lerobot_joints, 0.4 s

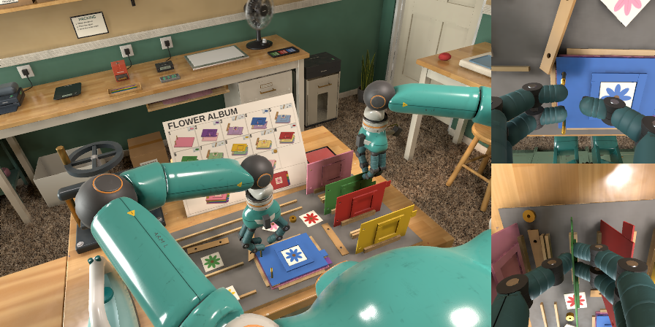R joints 92 75 -69 102 -81 90 49, 473 -276 1009, 1 1 -100, -100 1 -1, 0, tips 0 -7 144, 12 6 146, -12 6 146. L joints 112 52 -93 115 -80 70 -10, 398 71 960, 2 -3 -100, -4 -100 3, 11, tips 0 15 129, 12 -13 131, -12 -13 131. Torso joints 470. Base. Camera -157 262 1638, 78 -23 -59, -35 -93 -10
{"right_j1.pos": 92.0, "right_j2.pos": 75.3, "right_j3.pos": -69.5, "right_j4.pos": 102.3, "right_j5.pos": -80.8, "right_j6.pos": 90.2, "right_j7.pos": 48.8, "right_grip.pos": 0, "right_thumb_x.pos": 0.0, "right_thumb_y.pos": -6.9, "right_thumb_z.pos": 144.5, "right_index_x.pos": 11.5, "right_index_y.pos": 6.3, "right_index_z.pos": 145.7, "right_middle_x.pos": -11.5, "right_middle_y.pos": 6.3, "right_middle_z.pos": 145.8, "left_j1.pos": 112.0, "left_j2.pos": 52.1, "left_j3.pos": -93.3, "left_j4.pos": 114.7, "left_j5.pos": -79.7, "left_j6.pos": 70.4, "left_j7.pos": -9.5, "left_grip.pos": 8, "left_thumb_x.pos": 0.0, "left_thumb_y.pos": 14.6, "left_thumb_z.pos": 129.3, "left_index_x.pos": 11.5, "left_index_y.pos": -13.1, "left_index_z.pos": 130.9, "left_middle_x.pos": -11.5, "left_middle_y.pos": -13.0, "left_middle_z.pos": 130.7, "t1.pos": 469.7, "forward.pos": 0.0, "left.pos": 0.0, "turn_left.pos": 0.0}

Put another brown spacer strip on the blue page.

{"right_j1.pos": 92.0, "right_j2.pos": 75.2, "right_j3.pos": -69.5, "right_j4.pos": 102.3, "right_j5.pos": -80.9, "right_j6.pos": 90.2, "right_j7.pos": 48.8, "right_grip.pos": 0, "right_thumb_x.pos": 0.0, "right_thumb_y.pos": 14.2, "right_thumb_z.pos": 132.1, "right_index_x.pos": 11.5, "right_index_y.pos": -9.9, "right_index_z.pos": 138.1, "right_middle_x.pos": -11.5, "right_middle_y.pos": -11.6, "right_middle_z.pos": 136.0, "left_j1.pos": 111.5, "left_j2.pos": 52.0, "left_j3.pos": -93.1, "left_j4.pos": 113.2, "left_j5.pos": -79.3, "left_j6.pos": 71.0, "left_j7.pos": -13.1, "left_grip.pos": 23, "left_thumb_x.pos": 0.0, "left_thumb_y.pos": 24.6, "left_thumb_z.pos": 129.3, "left_index_x.pos": 11.5, "left_index_y.pos": -23.8, "left_index_z.pos": 130.9, "left_middle_x.pos": -11.5, "left_middle_y.pos": -23.7, "left_middle_z.pos": 130.8, "t1.pos": 469.8, "forward.pos": -0.1, "left.pos": 0.2, "turn_left.pos": 0.0}
